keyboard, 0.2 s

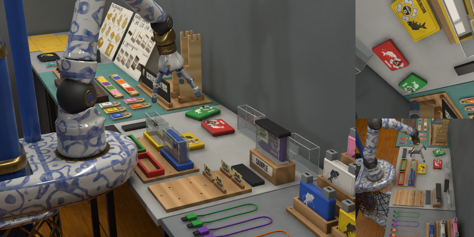R -22 581 1803, 17 98 9, -76 7 64, 142, tips 0 -88 143, 76 44 144, -76 44 143. Base. Camera 780, -1 35 94, 100 4 0

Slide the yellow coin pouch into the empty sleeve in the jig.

> d14 f13 w2 k3 q15 l4
